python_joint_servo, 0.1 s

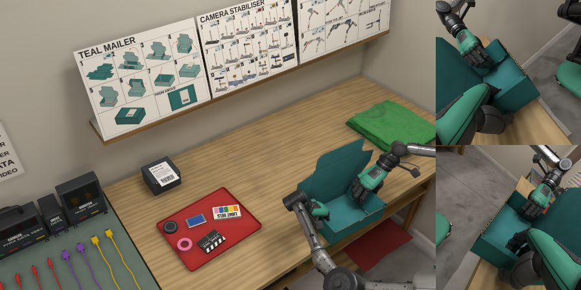R joints 57 39 -67 82 93 -62 -55, 495 -95 877, -1 0 -100, 8 100 0, 36, tips 15 26 124, 21 76 125, 4 77 125, -13 73 122, -28 71 110. L joints 49 30 -47 67 86 -78 -76, 517 141 857, 1 0 -100, 8 100 0, 6, tips 16 -48 122, 21 -69 124, 4 -69 124, -13 -68 121, -27 -72 109. Torso joints 321. Base. Camera -29 888 2019, 63 -40 -66, -55 -83 -2
right.servo_j([1.001, 0.675, -1.163, 1.429, 1.627, -1.084, -0.966])
right.gripper.move(0.036)
right.move_thumb(0.015, 0.026, 0.124)
right.move_index(0.021, 0.076, 0.125)
right.move_middle(0.004, 0.077, 0.125)
right.move_ring(-0.013, 0.073, 0.122)
right.move_little(-0.028, 0.071, 0.110)
left.servo_j([0.854, 0.529, -0.816, 1.176, 1.493, -1.367, -1.331])
left.gripper.move(0.006)
left.move_thumb(0.016, -0.048, 0.122)
left.move_index(0.021, -0.069, 0.124)
left.move_middle(0.004, -0.069, 0.124)
left.move_ring(-0.013, -0.068, 0.121)
left.move_little(-0.027, -0.072, 0.109)
torso.move(0.321)
base.move(0.000, 0.000, 0.000)

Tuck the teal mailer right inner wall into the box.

right.servo_j([0.997, 0.675, -1.161, 1.419, 1.629, -1.084, -0.978])
right.gripper.move(0.032)
right.move_thumb(0.015, 0.030, 0.124)
right.move_index(0.021, 0.077, 0.125)
right.move_middle(0.004, 0.078, 0.125)
right.move_ring(-0.013, 0.072, 0.122)
right.move_little(-0.028, 0.066, 0.110)
left.servo_j([0.854, 0.526, -0.820, 1.168, 1.487, -1.362, -1.334])
left.gripper.move(0.000)
left.move_thumb(0.017, -0.054, 0.119)
left.move_index(0.021, -0.065, 0.124)
left.move_ring(-0.012, -0.066, 0.121)
